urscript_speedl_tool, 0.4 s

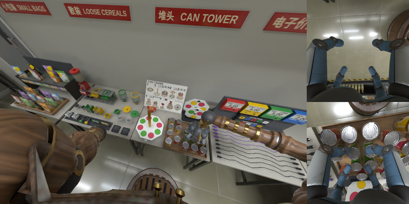R 329 810 325, 0 100 0, -37 0 93, 73, tips 0 -47 179, 46 0 179, 0 46 179, -46 0 179. L -750 907 145, 0 100 0, 89 0 45, 120, tips 0 70 179, 69 0 179, 0 -69 179, -69 0 179. Base. Camera 934, 0 76 65, 100 0 0

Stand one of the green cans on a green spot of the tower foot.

speedl(in_tool([-0.039, -0.031, 0.032, 0.00, 0.00, -0.09]), a=5) # right
rq_move(159) # right
set_thumb([0.000, 0.000, 0.000]) # right
set_index([0.000, 0.000, 0.000]) # right
set_middle([0.000, 0.000, 0.000]) # right
set_ring([0.000, 0.000, 0.000]) # right
speedl(in_tool([-0.001, 0.001, -0.001, 0.00, 0.00, 0.00]), a=5) # left
rq_move(98) # left
set_thumb([0.000, 0.000, 0.000]) # left
set_index([0.000, 0.000, 0.000]) # left
set_middle([0.000, 0.000, 0.000]) # left
set_ring([0.000, 0.000, 0.000]) # left
set_base([0.000, 0.000, 0.000])
